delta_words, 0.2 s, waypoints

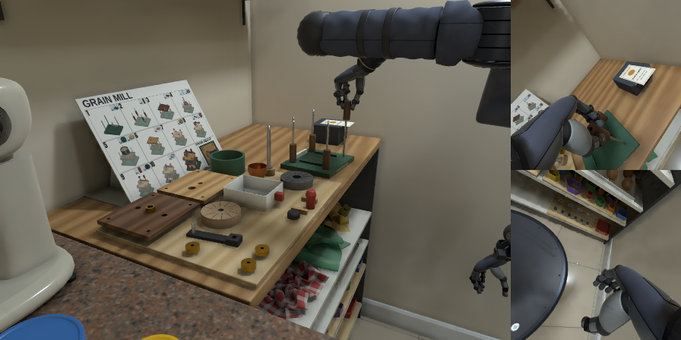R 780 820 1004, 24 93 -28, -61 37 70, 60, tips 15 9 125, 21 84 126, 4 85 125, -12 85 122, -28 87 109. L 292 218 1156, -3 100 3, 65 4 -76, 12, tips 15 -32 124, 24 -57 125, 7 -62 125, -11 -43 56, -22 -42 51. Camera 1308, 0 35 94, 100 1 0

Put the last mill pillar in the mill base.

R right 0 close 1t500500500i500499500m500499500r500500500l500500500 L down 13 close 12t500490497i500501500m499510496r500500500l500500500
